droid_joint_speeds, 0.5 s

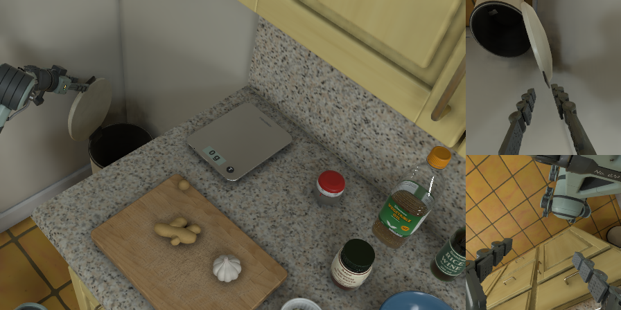R joints 154 45 -101 104 -36 112 -114, 333 -170 920, 0 0 -100, 0 100 0, 116. L joints 150 35 98 99 110 31 70, 229 856 656, 32 68 -66, -87 48 8, 36. Torso joints 33. Camera 647 -410 1860, 6 64 -76, 99 3 11

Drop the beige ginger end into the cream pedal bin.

[0.00, 0.00, 0.00, 0.00, 0.00, 0.00, 0.00, 0.00, -0.11, -0.61, -0.16, 0.24, -0.84, 0.32, 0.59, 0.69, 0.000]
